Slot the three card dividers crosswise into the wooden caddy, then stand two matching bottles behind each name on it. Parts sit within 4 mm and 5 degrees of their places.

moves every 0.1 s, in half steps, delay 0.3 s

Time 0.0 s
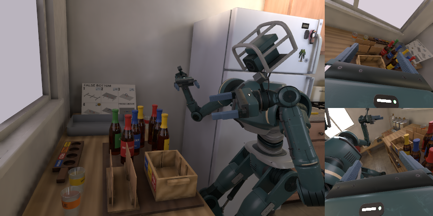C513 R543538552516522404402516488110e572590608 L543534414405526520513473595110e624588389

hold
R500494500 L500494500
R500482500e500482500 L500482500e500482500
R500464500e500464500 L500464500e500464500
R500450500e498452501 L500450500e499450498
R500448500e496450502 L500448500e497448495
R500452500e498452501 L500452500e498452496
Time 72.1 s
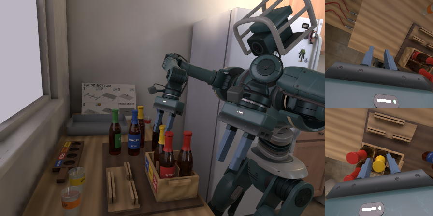C513 R505562431479595478429501571048e515500519 L541553355470594485455500589031e621520326

R462484602500528500500e518492588
R459500609500530500500e521500590
R459506609501530502500
R457508609501530502503
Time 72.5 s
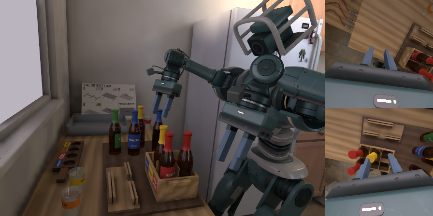C513 R500550446476595481440501580050e519496531 L541553355470594485455500589031e621520326

R458506611500530500500
R458506611500530500500
R460506610501530502500
R460506610503530501500e540518565
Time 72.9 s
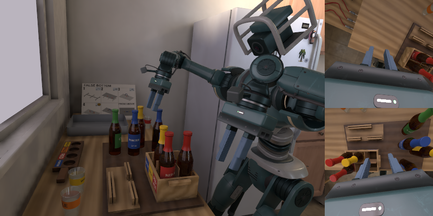C513 R491551469472595486459501591053e525499550 L541553355470594485455500589031e621520326

R460506610501530502500e541518558
R460506610501530502500e542520555
R462506609501530502500e538524548
R462504605500528500500e533524539
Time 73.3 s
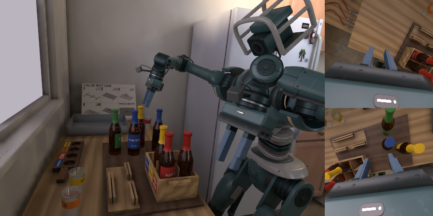C513 R482553495468595494482500598053e533504564 L541553355470594485455499589031e621520326

R468504583500522500500e525516528
R478504558500516500500
R489502531501510502500
hold
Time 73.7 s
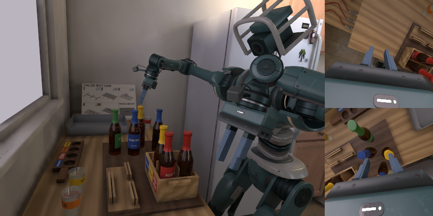C513 R475554514468595499500501600053e540508573 L541553355469594485455500589031e621520326

R500500500
hold
hold
hold
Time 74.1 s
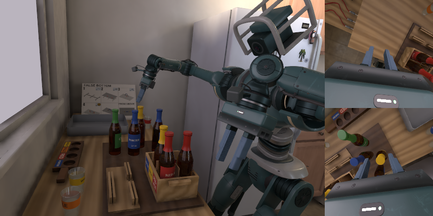C513 R474554517467594501503500600053e542509574 L541553355470594485455500589031e621520326

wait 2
R498520501
R498544501500500500493
R498566501
R498574501500500500489
R500568500
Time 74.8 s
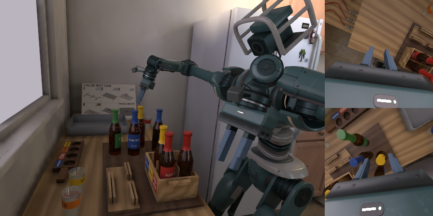C513 R474560517467594501503500600048e542510574 L541553355470594485455500589031e621520326

R500552500
R500528500
hold
hold
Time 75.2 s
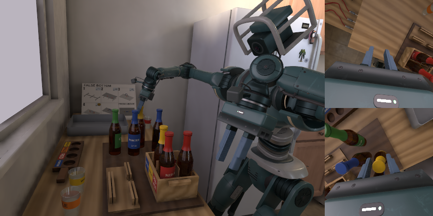C513 R474572517467594501503500600042e541514574 L541553355470594485455500589031e621520326

R500500500500500500460
R500500500500500500460
R500500500500500500462
hold
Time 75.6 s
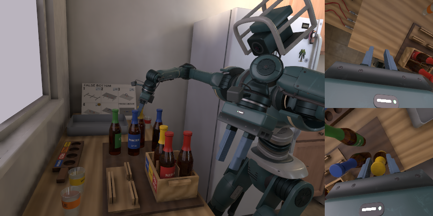C513 R474573517467594501503500600033e541515574 L541553355470594485455500589031e621520326

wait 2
R500478500
R500454500
R497418499e504474498
R501394497e502468495
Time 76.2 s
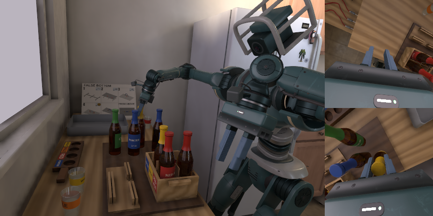C513 R474572517468595501503500600030e541514574 L541553355470594485455500589031e621520326

R502384499e501466493
R502384499e500466491
R501384497e498462487
R503384496500498500500e496462484
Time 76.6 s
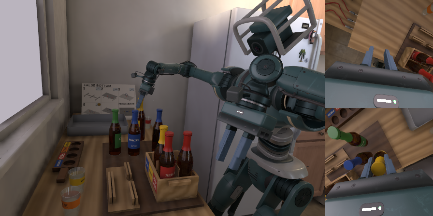C513 R474556517467595501503500600030e541509573 L541553355470594485455500589031e621520326

R506388490501496502500e494458479
R511390481501494502500
R521396467500490500500
R529406451500486500500
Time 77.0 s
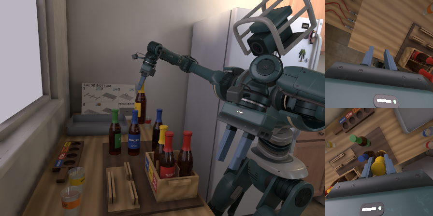C513 R475530517468595501502500600030e540501570 L541553355470594485455500589031e621520326

R540428433499478503500
R549450416499474503500
R555480409500472500500e491472469
R556498404500470500500e489476470
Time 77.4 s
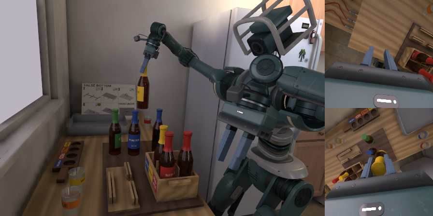C513 R480511507467594497491500600030e538492563 L541553355470594485455500589031e621520326

R556514404500470500500e486484469
R557524406500470500500e483486466
R557528406500470500500e481488463
R557526406500470500500e480486456
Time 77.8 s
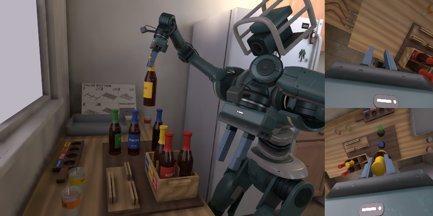C513 R491510487468594490470500596030e535487557 L541553355470594485455500589031e621520326

R557526406502470499500e478486448
R556524407500470500500e478486444
R557526406500470500500e478488439
R556528408500470500500e480490434
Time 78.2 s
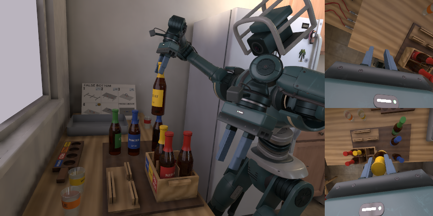C513 R503516467471594484451500587030e531485548 L541553355470594485455500589031e621520326

R555532409500472500500e481492431
R551540416500474500500e482498433
R541560432500478500500e480510443
R531576451500484500500e480520456
